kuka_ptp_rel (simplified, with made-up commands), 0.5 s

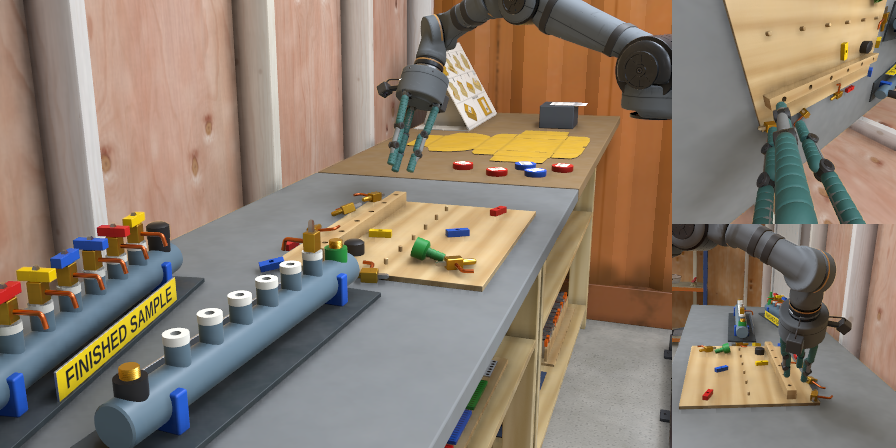R joints 7 20 59 55 4 91 82, 690 -88 91, 11 51 -85, -58 73 36, 33. Torso joints 732. Base. Camera 178 1397 397, 39 -88 -27, -92 -40 -2

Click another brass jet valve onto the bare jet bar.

PTP_REL {A1 4.05, A2 -0.81, A3 5.05, A4 -4.80, A5 6.45, A6 1.35, A7 -7.13}
SET_base({forward 0.0, left 1.0, turn_left 0.01})
